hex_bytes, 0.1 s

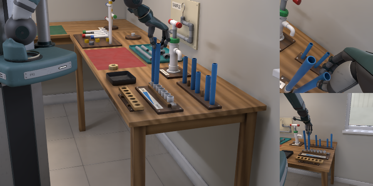R 78 383 1646, -1 100 10, 97 -1 23, 13, tips 16 33 124, 24 60 125, 6 62 125. Base. Camera 1408, 0 34 94, 100 0 0

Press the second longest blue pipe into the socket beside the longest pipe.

80E8077FB800800800FFF800800800800800800800800800800800800
